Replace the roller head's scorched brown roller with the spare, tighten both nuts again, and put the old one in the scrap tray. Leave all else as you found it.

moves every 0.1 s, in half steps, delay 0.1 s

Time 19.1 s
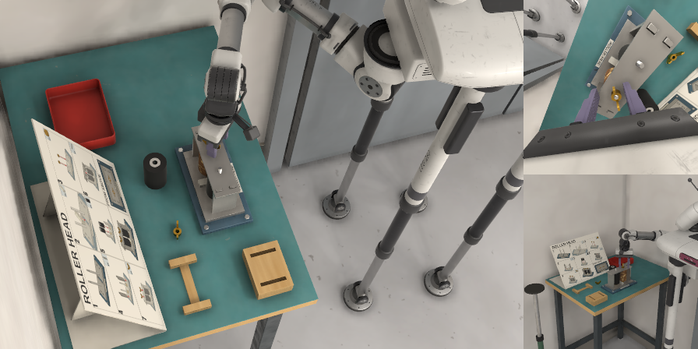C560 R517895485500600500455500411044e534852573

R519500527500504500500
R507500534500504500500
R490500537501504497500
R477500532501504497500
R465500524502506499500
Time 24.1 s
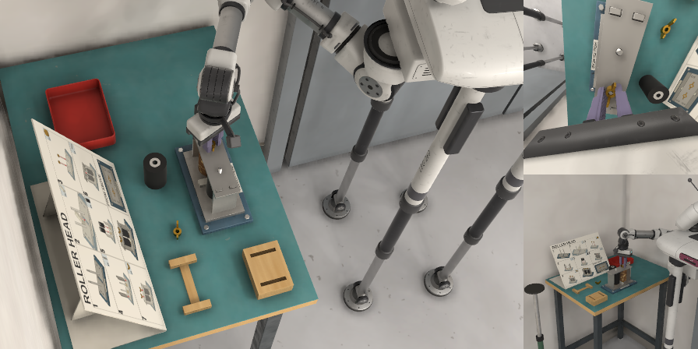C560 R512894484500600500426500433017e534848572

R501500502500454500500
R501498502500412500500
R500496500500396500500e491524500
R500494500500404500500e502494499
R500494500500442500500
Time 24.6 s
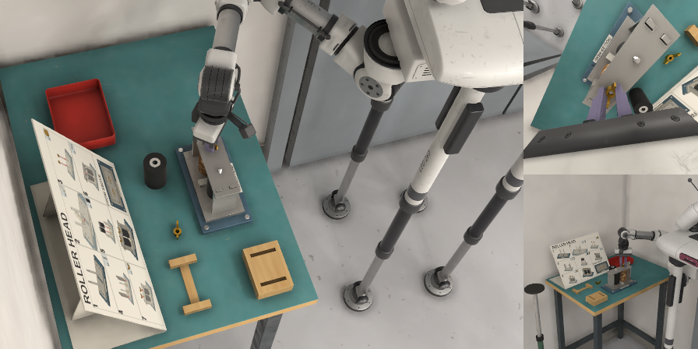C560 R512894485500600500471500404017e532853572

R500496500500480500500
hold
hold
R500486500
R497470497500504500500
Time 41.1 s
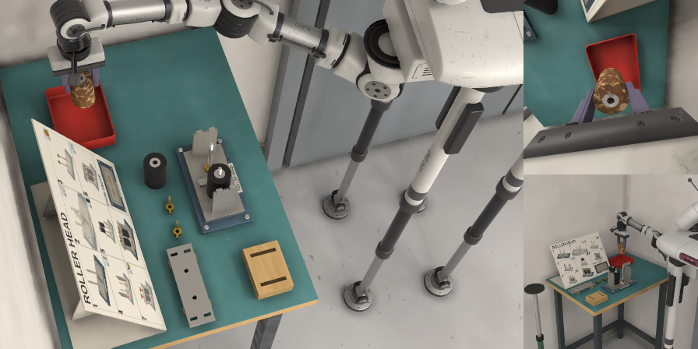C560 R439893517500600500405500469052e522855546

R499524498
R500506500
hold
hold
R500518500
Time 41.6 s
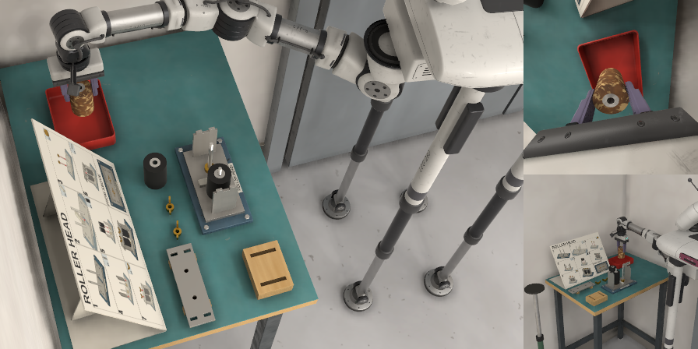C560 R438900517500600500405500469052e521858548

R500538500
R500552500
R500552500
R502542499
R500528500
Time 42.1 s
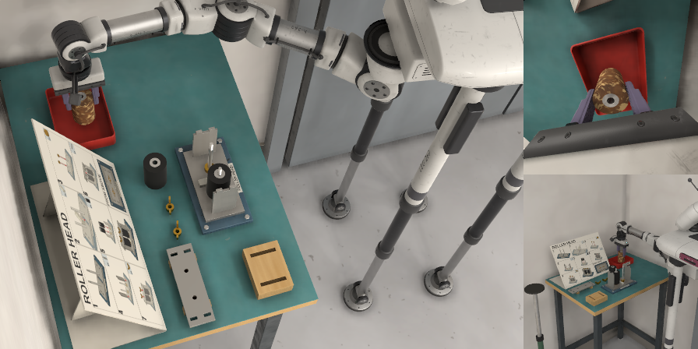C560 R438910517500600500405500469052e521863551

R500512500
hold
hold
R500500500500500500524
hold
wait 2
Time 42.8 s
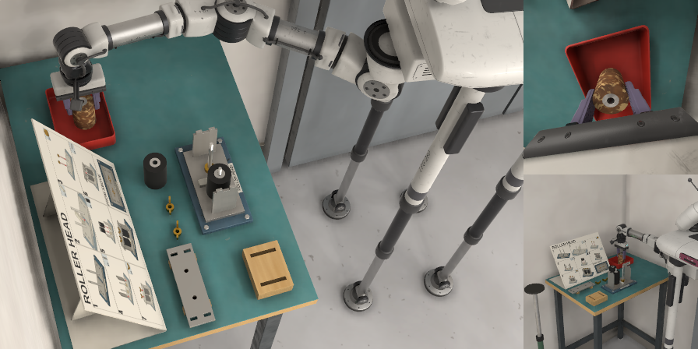C560 R438914517500600500405500469052e521865552

hold
hold
hold
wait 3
R500486500500500500505
R502466499
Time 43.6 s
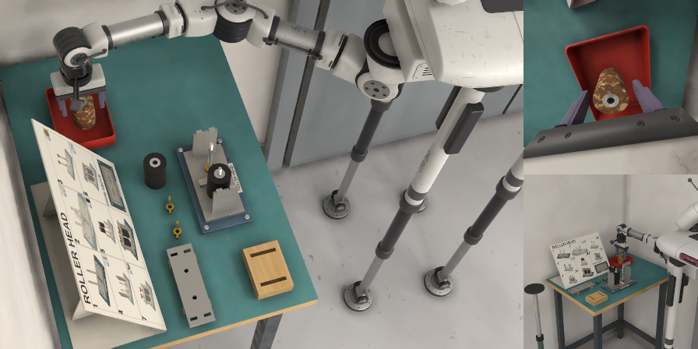C560 R438914517500600500405500469076e521865552

R504442498
R511428491
R534446469
R559472450
R572492439
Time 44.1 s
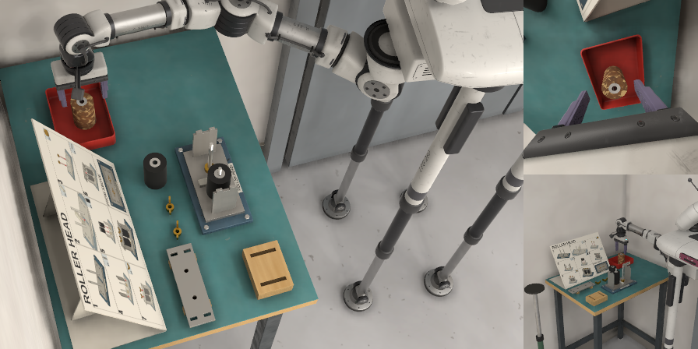C560 R441900514500600500405500469081e522858552

R576500435
R576504435
R576506435
R577506433
R575504433
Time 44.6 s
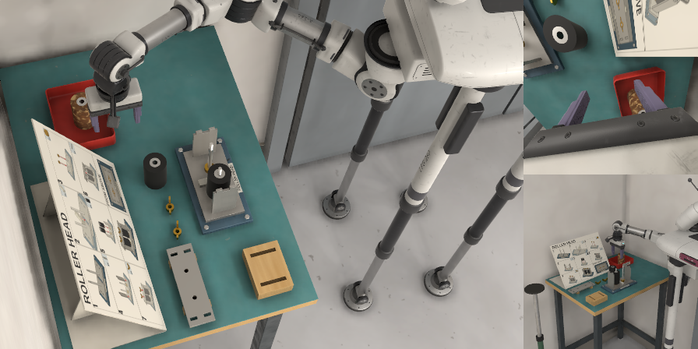C560 R462899497499600500405500469081e525857560

R571504438
R565504445
R551502457
R533502472
R516502486
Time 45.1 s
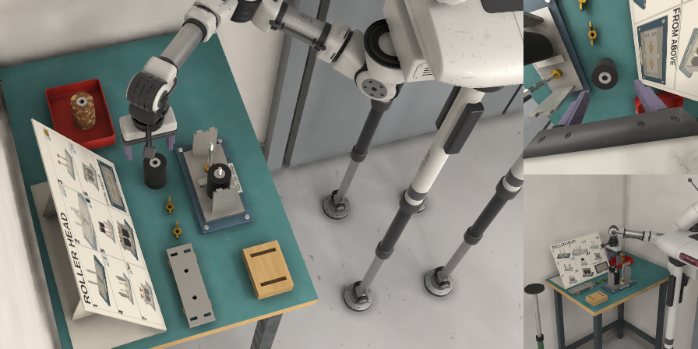C560 R480900481500600500405500469081e525856558

R505500496
hold
hold
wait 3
R500514500
R500532500
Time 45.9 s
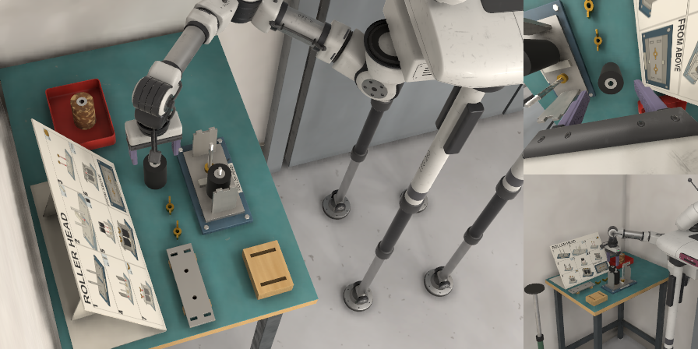C560 R482900480500600500405500469081e525856558

R500548500
R500554500e496532506
R500548500e495532502
R500536500
R500520500
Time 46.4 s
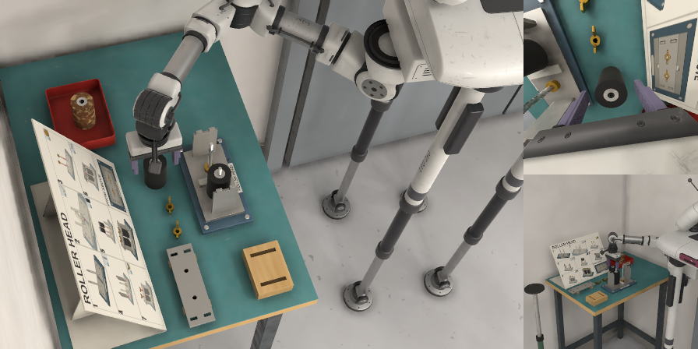C560 R482912479500600500405500469081e524863559

hold
hold
R500498500500500500460
R500498500500500500460
R500500500500500500460
hold
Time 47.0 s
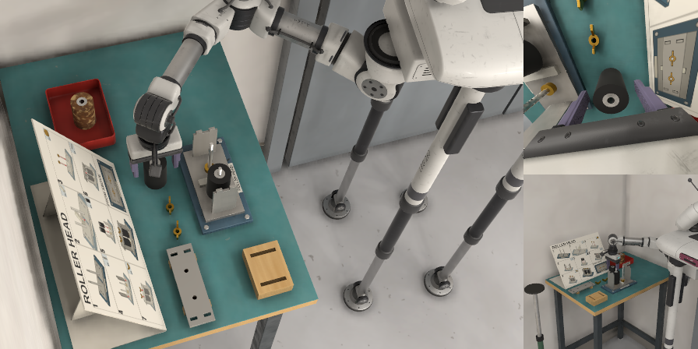C560 R482915479500600500405500469081e524864560

hold
R500500500500500500460
R500500500500500500460
R500500500500500500490
R500500500500500500490
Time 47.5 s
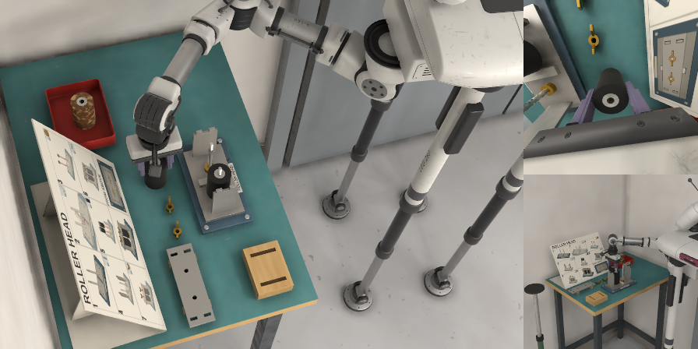C560 R482915479500600500405500469051e524864560

R500500500500500500490
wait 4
R500482500
R500458500
R500428500
R502406499
R502394499
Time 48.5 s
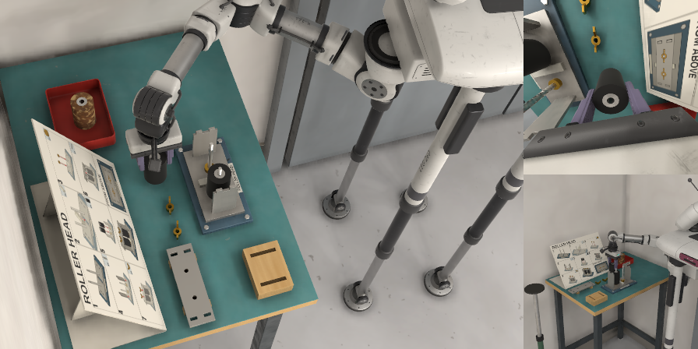C560 R482904479500600500405500469051e525857558

R504390500
R521396504
R544408506
R573440511
R595470517
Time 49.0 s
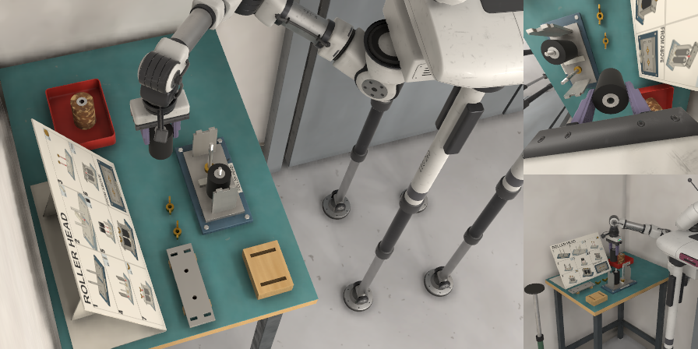C560 R487879480500600500405500469051e528846557

R602490518
R597500516
R568514511
R537524505
R514518502
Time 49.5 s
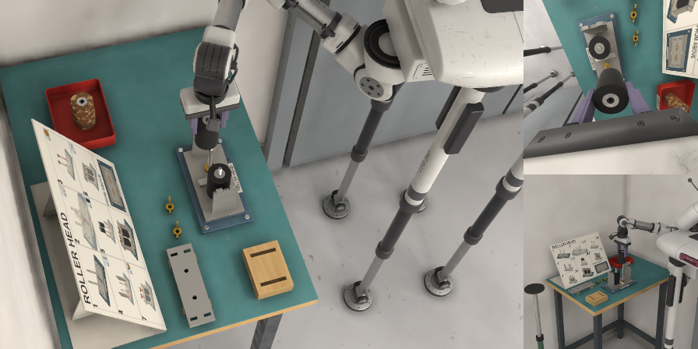C560 R511877484500600500405500469051e534843569

hold
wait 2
R500500500
hold
hold
R500510500
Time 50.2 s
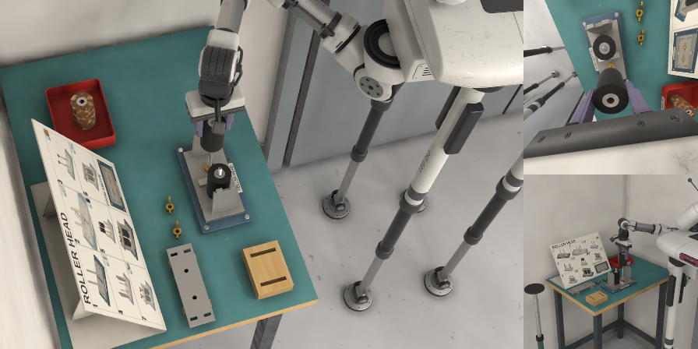C560 R512878484500600500405500469051e534844569

R500522500
R501530502
R501534502
R500538500
R499542498
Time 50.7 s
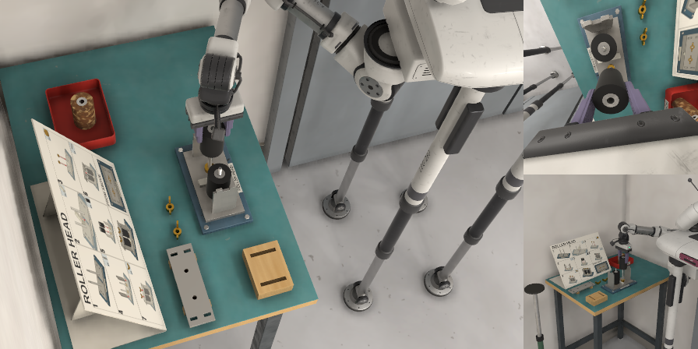C560 R512886485500600500405500469051e534847571

R500554500
R500564500
R501564502
R501556502
R500540500
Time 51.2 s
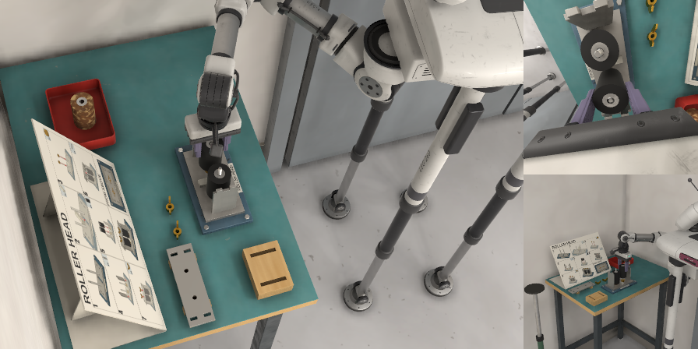C560 R512902485500600500405500469051e532854572

R500526500
R502512499
hold
hold
R500504500500500500525
hold
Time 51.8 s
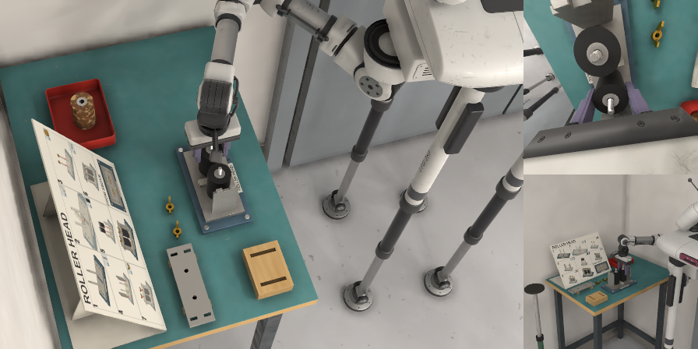C560 R512906485500600500405500469051e532857573

hold
hold
hold
hold
hold
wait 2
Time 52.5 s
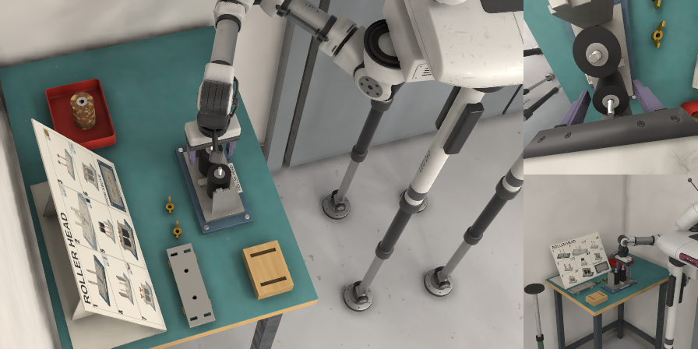C560 R512907485500600500405500469076e532857573

hold
R500482500
R500460500
R500432500
R499416492
R496434456
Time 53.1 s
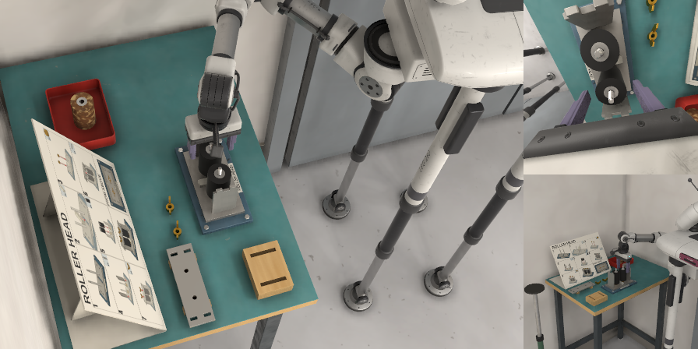C560 R512898485500600500405500469076e533853572

R491464416
R488488396
R487498392
R486500390
R486500390
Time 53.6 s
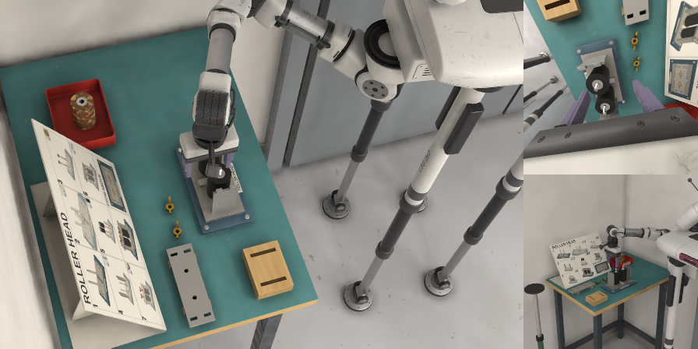C560 R510888464500600500405500469076e526846551

R488502389
R488504389
R486508390
R485518393
R487542403
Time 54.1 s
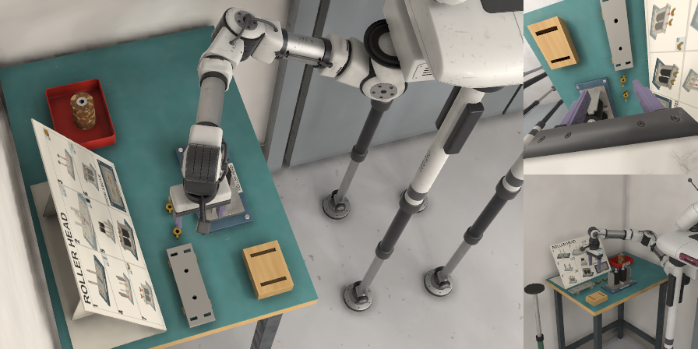C560 R506889431501600501405501469076e523847515

R489564417
R492582442
R493590466
R495578485
R498554496
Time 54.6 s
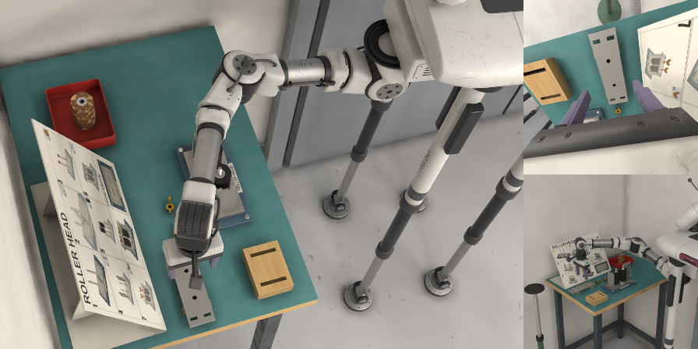C560 R504906414500600501405501469076e523856503

R502526499
R500508500
hold
hold
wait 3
R500512500
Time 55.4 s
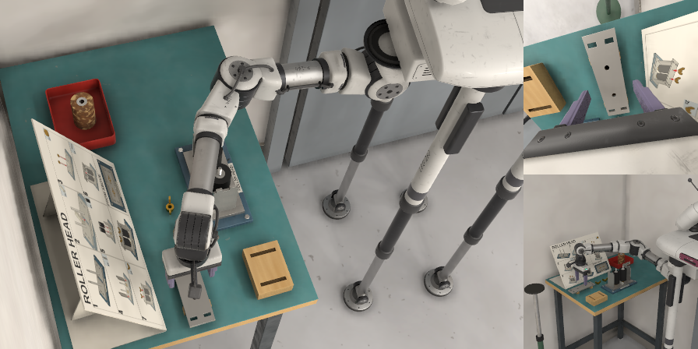C560 R504913414500600500405500469076e523859503

R501526502
R501538502
R500544500
R500540500
R500528500
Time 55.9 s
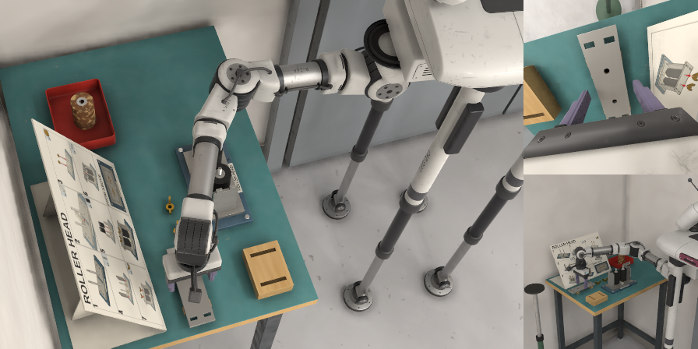C560 R504922414500600500405500469076e522863503

R500516500
R500506500
hold
R500498500500500500460
R500498500500500500460
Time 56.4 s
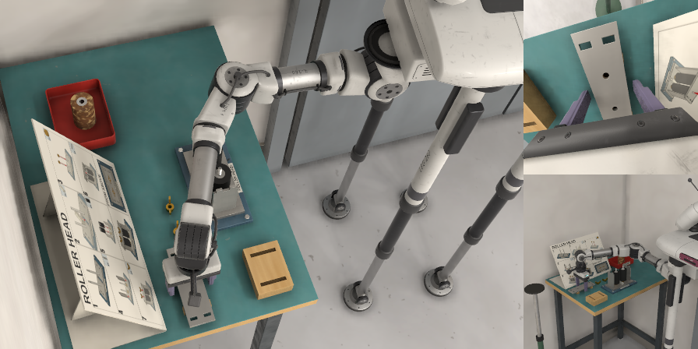C560 R504925414500600500405500469076e521865503

R500500500500500500460
R500500500500500500460
R500500500500500500460
R500500500500500500490
R500500500500500500490
R500500500500500500490
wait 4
R500480500
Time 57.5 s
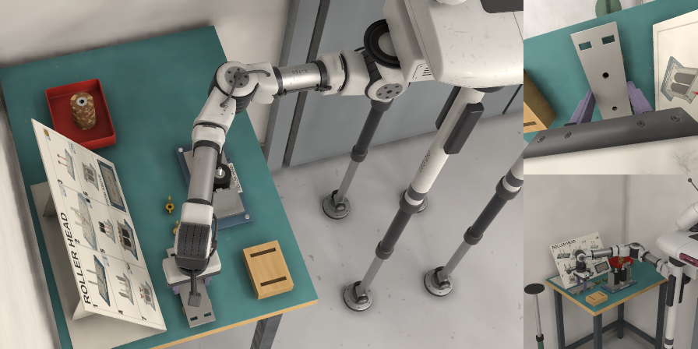C560 R504925414500600500405500469055e521864503

R500458500
R500428500
R501406502
R503394512
R505394526
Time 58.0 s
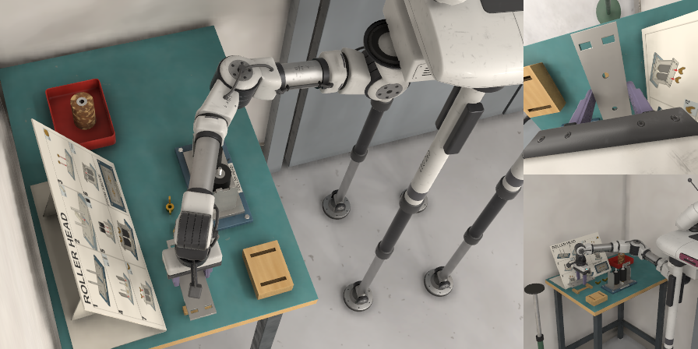C560 R504910414500600500405500469055e523858503

R508410553
R514430579
R516458598
R517482606
R519496610
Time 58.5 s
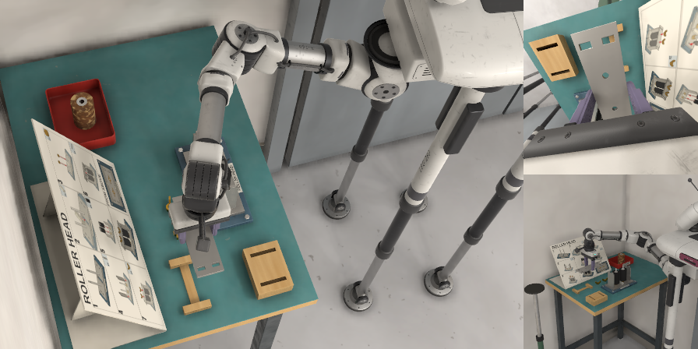C560 R507889431499600500405499469055e523846519

R519498612e503504610
R522500613501500497500
R519502612
R518502608
R518502599
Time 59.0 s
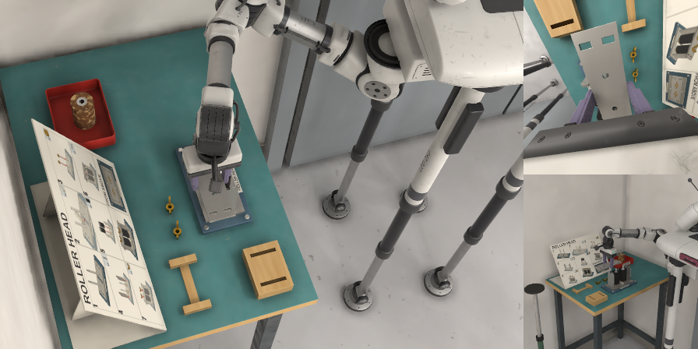C560 R512888461500600500405499469055e525846550

R514514570
R506524539
R502520514
hold
hold
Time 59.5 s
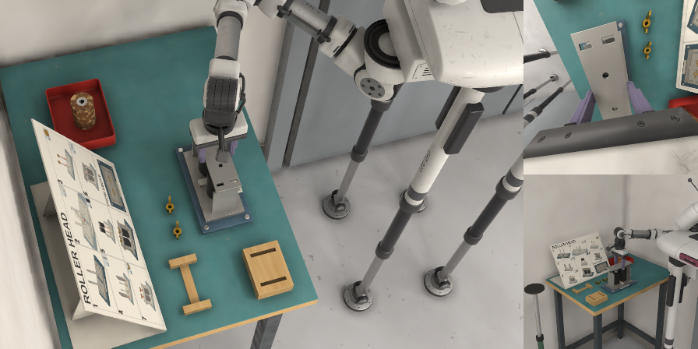C560 R515892477500600500405500469055e530849565

hold
hold
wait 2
R498508501
R496516502
R498520501
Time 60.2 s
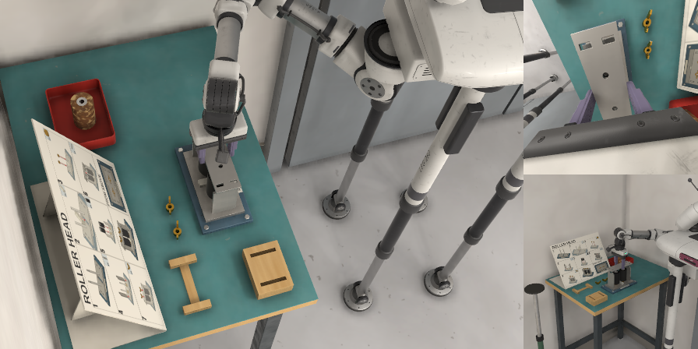C560 R515893477500600500405500469055e530849565

R500522500
R500522500
R501520502
R501512502
hold
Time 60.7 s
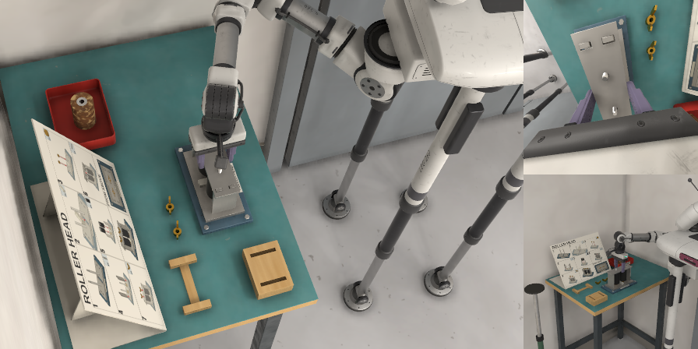C560 R515899477500600500405500469055e529852566

hold
R500504500500500500521
hold
hold
hold
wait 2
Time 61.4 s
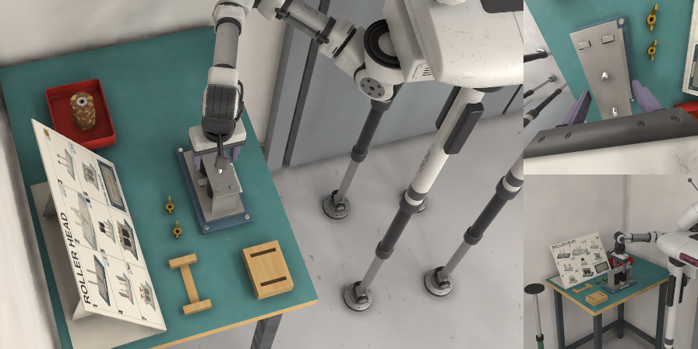C560 R515899477500600500405500469076e529852566

hold
hold
R499482498
R499464498
R496446491500506500500
R488438477500514500460
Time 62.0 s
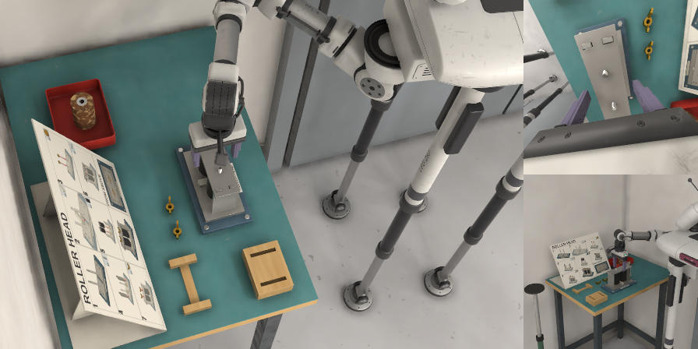C560 R514894477500600500405500469076e530851566

R468460449500530500460
R453486425500544500460
R446500414500552500500
R446504413501552502500
R449520415499550503500
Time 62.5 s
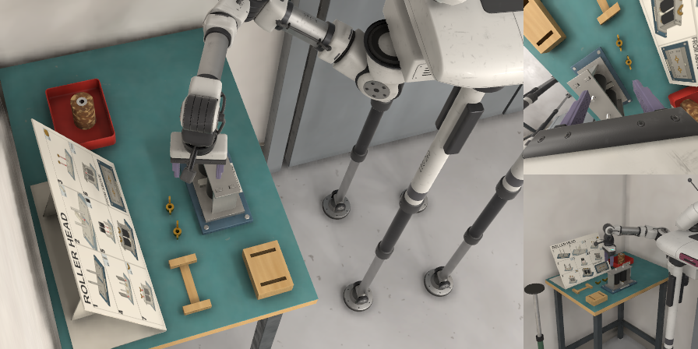C560 R504887460501600500400501505076e526843549

R456540426499544503500
R470570452498528501468
R485592476498514501500
R493598494
R497590499
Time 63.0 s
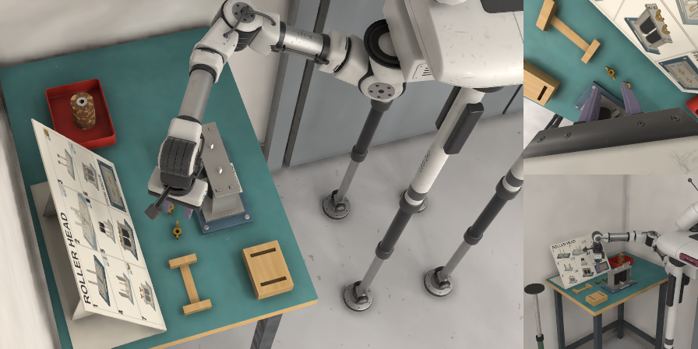C560 R496906446501600500405500532034e521851533

R500570500
R503546501
R501522502
hold
hold
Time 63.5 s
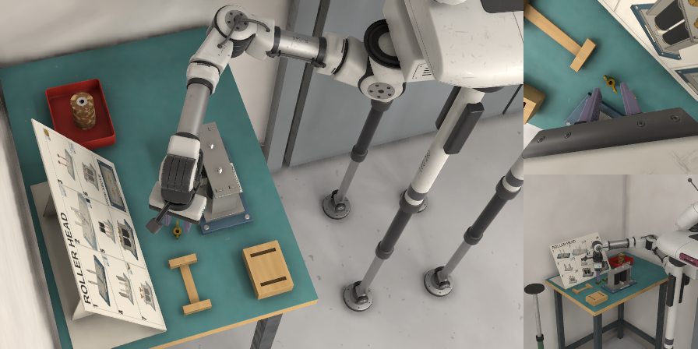C560 R496917446500600500405500532034e520856534

R500500500
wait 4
R500510500
R500522500
R499532498
R499536498
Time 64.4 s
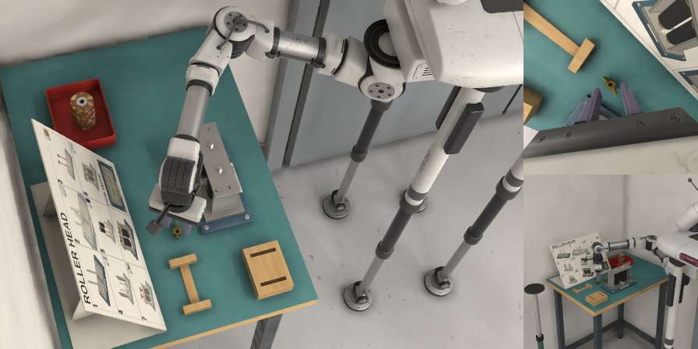C560 R496921446500600500405500532034e519858534

R502532499
R502524499
R500514500
hold
hold
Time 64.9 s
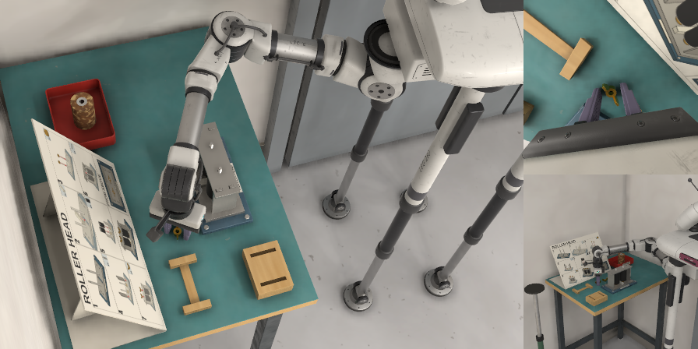C560 R496927446500600500405500532034e519860534

R500498500500500500466
hold
R500500500
hold
hold
hold
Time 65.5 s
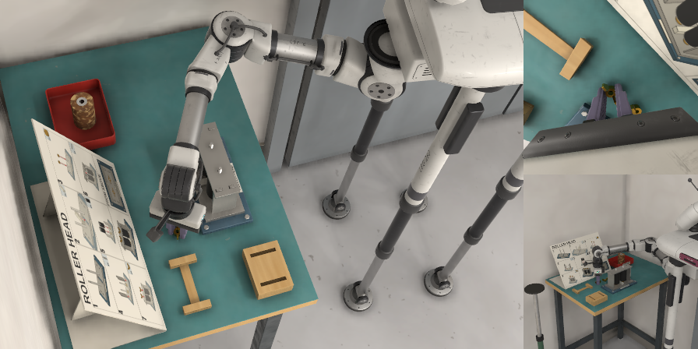C560 R496926446500600500405500532016e519860534

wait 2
R500484500
R500466500
R500442500
R500422500
R500408500
